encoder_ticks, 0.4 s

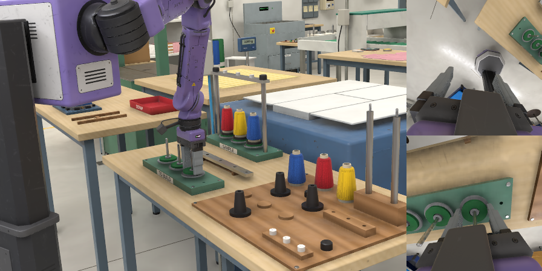R joints 111 0 18 103 -55 -22 97, 422 -135 42, 0 0 -100, -42 -91 0, 58. L joints 170 87 25 131 -34 -124 86, 360 330 364, 0 0 -100, 0 -100 0, 94. Torso joints 838. Base. Camera -784 -1088 534, 77 58 -25, 59 -81 -6
3310,2048,2251,3216,1417,1797,3150,58,3987,3034,2336,3542,1661,641,3031,94,838,0,0,2048

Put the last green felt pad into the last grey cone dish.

3305,2045,2248,3212,1414,1803,3152,53,3987,3033,2336,3542,1661,642,3031,94,838,0,0,2048
